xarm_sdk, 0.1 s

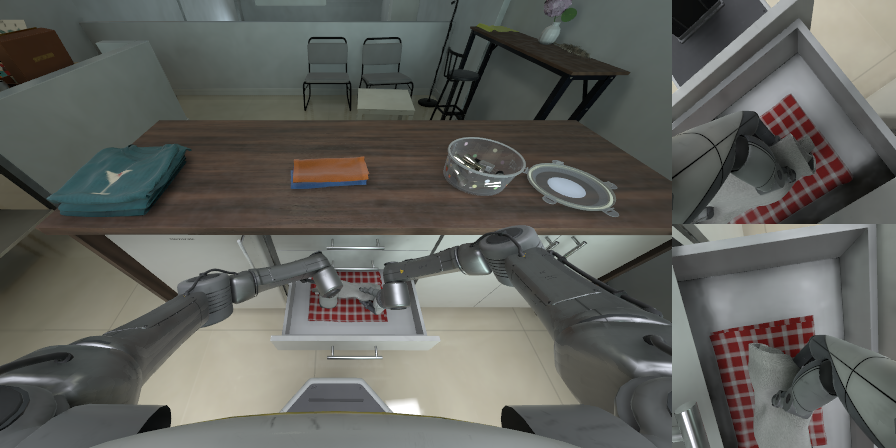R 522 -112 511, 62 61 -49, -36 -34 -87, 3, tips 16 38 135, 25 58 136, 4 57 137, -11 53 132. L 541 41 511, 75 0 -66, 66 0 75, 0, tips 17 -39 134, 25 -55 136, 2 -54 136, -12 -52 131. Base. Head 0 49. Camera 135 -1 1379, 66 0 -75, 0 -100 0
right.set_servo_cartesian([522.2, -111.9, 510.7, -119.6, 0.4, -45.6])
right.set_gripper_position(27)
right.move_thumb(16.3, 37.6, 134.9)
right.move_index(24.5, 57.7, 136.5)
right.move_middle(3.9, 56.5, 137.4)
right.move_ring(-11.0, 52.5, 131.7)
left.set_servo_cartesian([540.9, 40.6, 511.0, 131.0, -0.2, 90.2])
left.set_gripper_position(0)
left.move_thumb(16.5, -38.6, 134.5)
left.move_index(25.4, -54.7, 135.9)
left.move_middle(1.7, -54.4, 136.3)
left.move_ring(-11.7, -52.0, 131.4)
base.move(0.0, 0.0, 0.0)
head.move(0.0, 48.7)

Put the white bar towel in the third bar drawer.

right.set_servo_cartesian([521.0, -114.2, 510.7, -119.9, 0.2, -45.6])
right.set_gripper_position(0)
right.move_thumb(22.5, 81.7, 111.8)
right.move_index(19.5, 30.9, 123.1)
right.move_middle(5.7, 40.0, 128.0)
right.move_ring(-11.0, 50.9, 131.0)
left.set_servo_cartesian([541.8, 43.2, 511.3, 131.0, -0.1, 90.2])
left.move_thumb(22.4, -81.1, 111.7)
left.move_index(18.4, -29.0, 122.7)
left.move_middle(5.7, -40.7, 128.5)
left.move_ring(-11.4, -52.3, 130.9)
base.move(-0.1, 0.0, 0.0)
head.move(0.1, 48.6)
